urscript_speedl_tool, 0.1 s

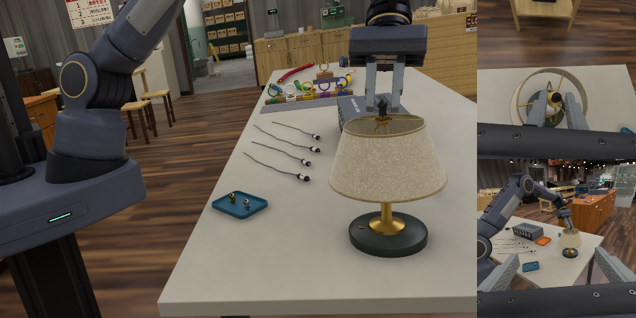R -377 -46 418, 88 17 44, 45 -5 -89, 110. L 196 152 598, -28 78 -56, -94 -10 33, 24. Camera 1141, -5 33 94, 99 15 0

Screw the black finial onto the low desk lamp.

speedl(in_tool([0.000, 0.000, 0.000, 0.00, 0.00, 0.00]), a=5) # right
rq_move(0) # right
speedl(in_tool([0.002, 0.002, 0.002, 0.15, -0.66, -0.27]), a=5) # left
rq_move(199) # left
